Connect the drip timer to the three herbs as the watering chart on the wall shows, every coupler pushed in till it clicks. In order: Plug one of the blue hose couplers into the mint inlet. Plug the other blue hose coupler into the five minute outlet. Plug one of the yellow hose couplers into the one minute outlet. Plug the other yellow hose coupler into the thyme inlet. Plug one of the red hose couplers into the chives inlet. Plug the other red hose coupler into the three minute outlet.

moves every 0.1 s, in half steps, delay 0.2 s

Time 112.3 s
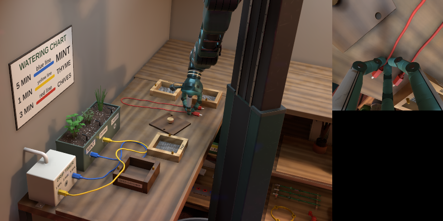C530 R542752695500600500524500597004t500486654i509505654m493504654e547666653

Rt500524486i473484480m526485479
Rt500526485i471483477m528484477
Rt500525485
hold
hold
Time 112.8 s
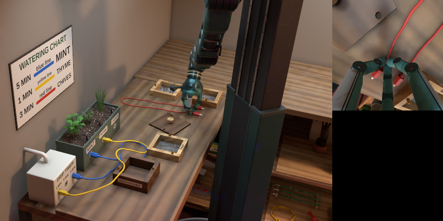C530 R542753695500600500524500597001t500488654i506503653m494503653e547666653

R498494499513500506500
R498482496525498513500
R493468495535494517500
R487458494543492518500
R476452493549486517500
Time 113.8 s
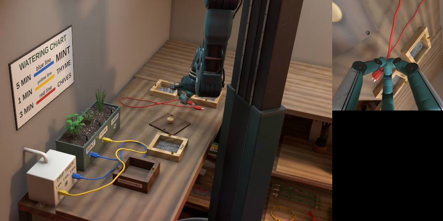C530 R532736695476582552509449586001t500488654i506503653m494503653e548680616

R435472481535460471500
R437480478529460466500
R444488475523460460500i473485478
R448492473520462458500t500525486i474485479m527485478
R453496469516462457500t500520489i480488485m521488484
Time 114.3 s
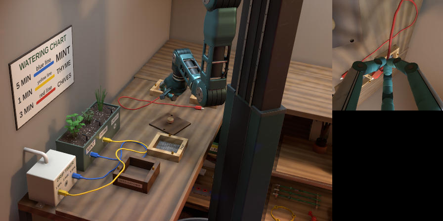C530 R514728690472569567464428560001t500487654i506503653m494503653e549681602

R457502467511462456500t500516492i484490489m517490488
R461506465508460454500t500514493i487492491m514492490
R465506463505460455500
R469510461501460454500
R472512460499460456500m514492491
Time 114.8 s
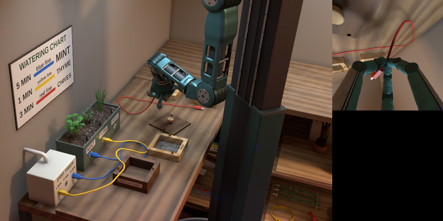C530 R502728681477572566420448529001t500487654i506503653m494503653e550681603

R474514460497458456500
R478516458494458457500
R478518458492456460500
R479518456490454461500
R482518456488454462500
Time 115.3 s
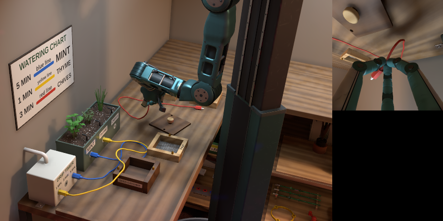C530 R494732669486582555401490489001t500487654i506503653m494503653e545681606

R485520455484454464500
R485520455483452466500
R485520455483452468500
R485520455481452472500
R484520457477450474500
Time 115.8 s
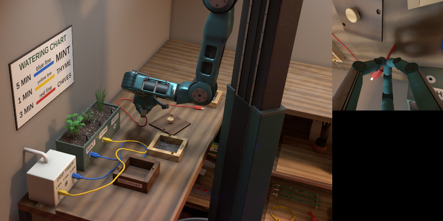C530 R491737657494592540415516450001t500487654i506503653m494503653e542680607

R481520457474448477500
R480518459472448480500
R479516461472450485500
R477514464472454488500
R476510471476460493500
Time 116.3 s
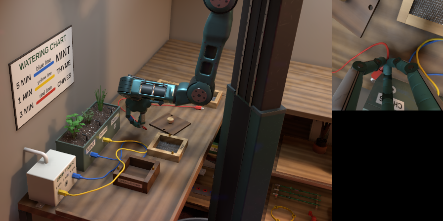C530 R485743644502599514456513411001t500487654i506503653m494503653e541680606

R478506479479466495500
R484502488487478498500
R493500495494492501500
R498500499
hold
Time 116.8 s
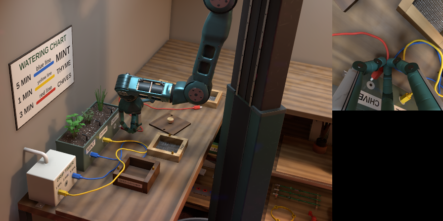C530 R480745638505600499481500402001t500487654i506503653m494503653e538680607

hold
hold
hold
hold
hold
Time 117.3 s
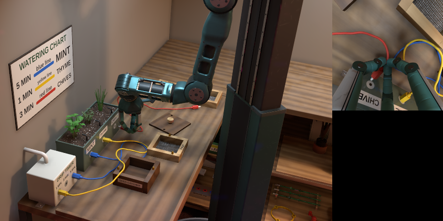C530 R480745638504600499480500402001t500487654i506503653m494503653e539680607

hold
hold
hold
R496500499498498499500
R491498499498496499500
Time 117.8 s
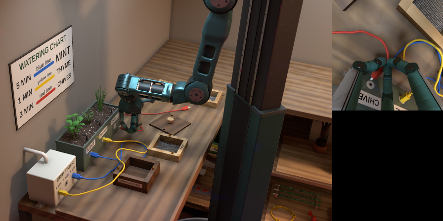C530 R480745638504600499480500402001t500487654i506503653m494503653e539680607

R491498499498496499500
R491498499498496499500
R491498499
R493500500
R493500503
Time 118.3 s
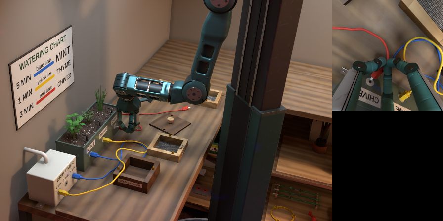C530 R478744638505600498484499401001t500487654i506503653m494503653e536680607

R492500504
R493500503
R494498501
R494494501
R494492501t500515493i485492491m515491490
